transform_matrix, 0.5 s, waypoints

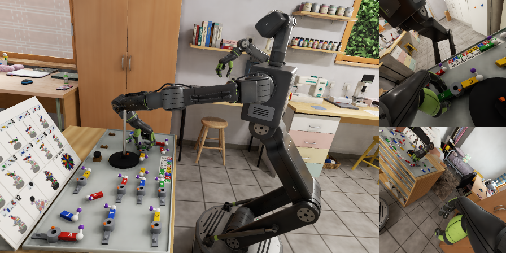R 359 -333 308, 0 0 -100, 71 70 0, 32, tips 15 23 124, 24 70 126, 6 70 125, -10 40 66, -21 39 60. L 468 339 24, -7 10 -99, 81 59 0, 26, tips 15 -26 124, 24 -67 125, 6 -68 126, -10 -40 66, -21 -39 59. Base. Camera -123 1149 547, 39 -84 -37, -88 -45 11
right matrix: -0.704 0.710 -0.004 0.359 0.710 0.704 -0.003 -0.333 0.000 -0.005 -1.000 0.308; gripper: 0.032; thumb: 0.015 0.023 0.124; index: 0.024 0.070 0.126; middle: 0.006 0.070 0.125; ring: -0.010 0.040 0.066; little: -0.021 0.039 0.060
left matrix: -0.588 0.806 -0.072 0.468 0.800 0.592 0.095 0.339 0.119 -0.001 -0.993 0.024; gripper: 0.026; thumb: 0.015 -0.026 0.124; index: 0.024 -0.067 0.125; middle: 0.006 -0.068 0.126; ring: -0.010 -0.040 0.066; little: -0.021 -0.039 0.059
base: 0.000 0.000 0.000

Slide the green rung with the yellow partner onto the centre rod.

right matrix: -0.704 0.710 -0.003 0.359 0.710 0.704 -0.003 -0.333 0.000 -0.004 -1.000 0.308; index: 0.024 0.071 0.126; ring: -0.010 0.040 0.065; little: -0.021 0.039 0.059
left matrix: -0.588 0.806 -0.068 0.468 0.800 0.592 0.095 0.339 0.117 0.001 -0.993 0.024; gripper: 0.016; thumb: 0.015 -0.031 0.124; index: 0.023 -0.062 0.125; middle: 0.006 -0.061 0.126; little: -0.021 -0.039 0.058
